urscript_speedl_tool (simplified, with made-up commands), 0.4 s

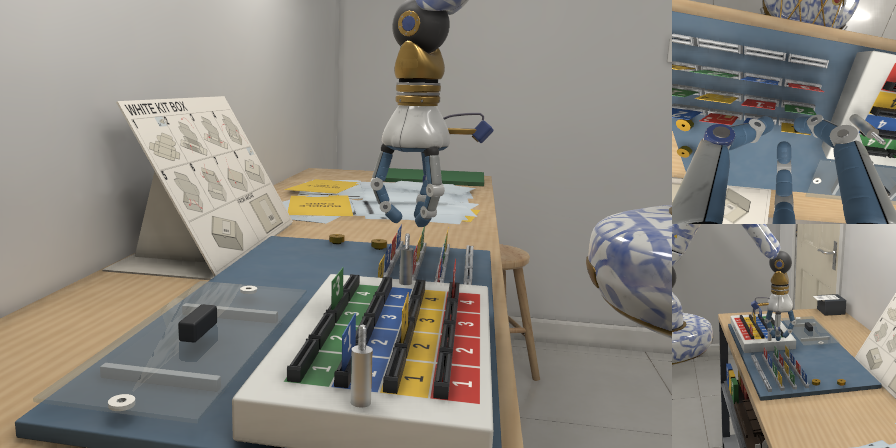R 110 177 890, 0 100 0, -55 0 -83, 28, tips 0 -22 147, 19 11 147, -19 11 146. Base. Camera 298, 0 21 98, 100 -2 0

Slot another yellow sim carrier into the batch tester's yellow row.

speedl(in_tool([-0.043, -0.195, 0.026, -0.02, 0.03, 1.87]), a=5)
rq_move(204)
set_thumb([0.000, 0.000, 0.000])
set_index([0.000, 0.000, 0.000])
set_middle([0.000, 0.000, 0.000])
set_base([0.000, 0.000, 0.000])
